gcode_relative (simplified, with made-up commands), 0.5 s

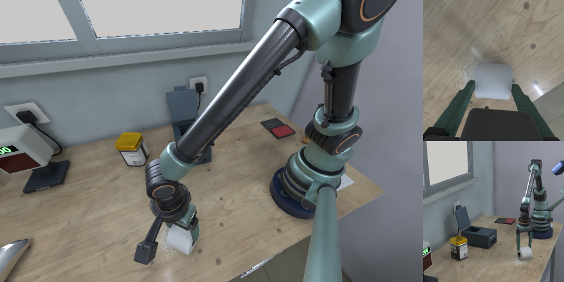R 179 355 77, 0 0 -100, -94 -33 0, 64. Camera 36 399 511, 49 -53 -69, -73 -68 0

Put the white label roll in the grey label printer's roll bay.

G91 G1 X6.1 Y-6.5 Z35.6 A0.0 B0.1 C1.2 S54.7
